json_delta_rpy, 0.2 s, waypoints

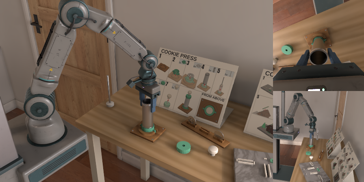R 432 -237 143, -1 0 -100, 15 99 0, 59. Base. Camera -410 -952 887, 63 58 -52, 67 -74 -3

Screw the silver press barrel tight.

{"arm": {"position": {"x": 0.1, "y": -0.3, "z": 0.0}, "rotation": {"roll": 0.7, "pitch": 0.0, "yaw": 27.5}}}
